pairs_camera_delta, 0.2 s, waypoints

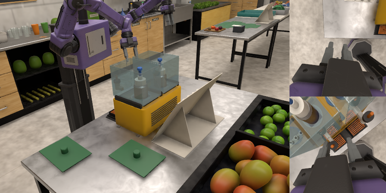R -74 -220 1371, 21 98 0, -94 20 -29, 48. L 184 -523 1671, 23 94 23, -75 33 -58, 26. Base. Camera 718, -4 -89 -45

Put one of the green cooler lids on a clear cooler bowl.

R: position x=-48 y=-13 z=-51 rotation rx=+3.8 ry=-2.9 rz=+0.5 | L: position x=-1 y=+0 z=-1 | base forward=+0 left=+0 turn_left=+0.0
